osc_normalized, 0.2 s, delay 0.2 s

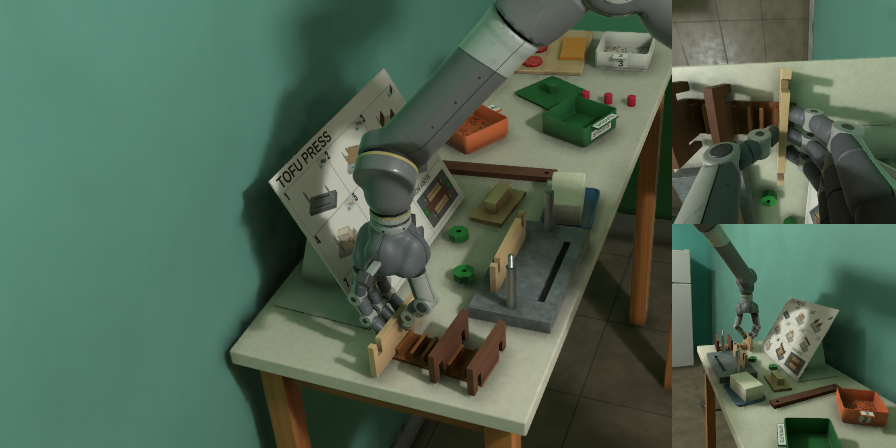R 621 244 67, 5 0 -100, 100 3 5, 4, tips 0 -16 175, 30 12 178, 0 12 178, -30 12 178. Base. Camera -20 1197 1015, 51 -66 -55, -83 -54 -12

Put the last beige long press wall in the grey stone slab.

[-0.022, -0.001, 0.149, 0.000, 0.000, 0.000, 1.00, 0.000, 0.000, 0.000, 0.000, 0.000, 0.000, 0.000, 0.000, 0.000, 0.000, 0.000, 0.000, 0.000, 0.000, 0.000]
